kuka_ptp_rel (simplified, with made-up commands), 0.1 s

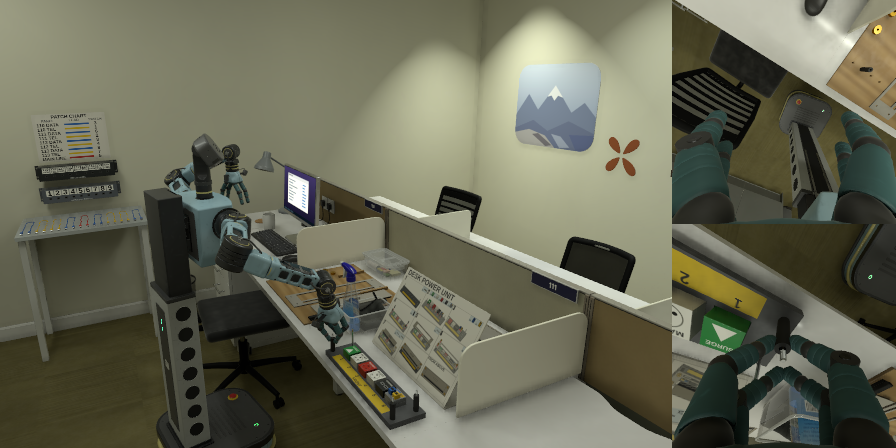R joints 82 122 -110 109 95 -52 -127, 263 -548 820, 24 9 -97, -34 94 0, 9, tips 19 -14 131, 19 12 131, -19 5 128, -19 -6 128. L joints 151 83 -114 126 -62 115 -22, 309 322 1127, 0 1 -100, 34 -94 -1, 112, tips 19 66 131, 19 -66 131, -19 -66 131, -19 66 131. Torso joints 674. Base. Camera -603 -1815 1672, 55 79 -28, 82 -57 -2

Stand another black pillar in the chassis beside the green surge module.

R: PTP_REL {A1 -0.04, A2 -0.08, A3 -0.01, A4 -0.10, A5 0.08, A6 0.03, A7 -0.05}
R: GRIP(0.0)
R: SET_thumb({thumb_x 0.0, thumb_y 1.3, thumb_z -1.3})
L: PTP_REL {A1 -0.02, A2 -0.11, A3 -0.01, A4 -0.03, A5 0.03, A6 -0.06, A7 0.04}
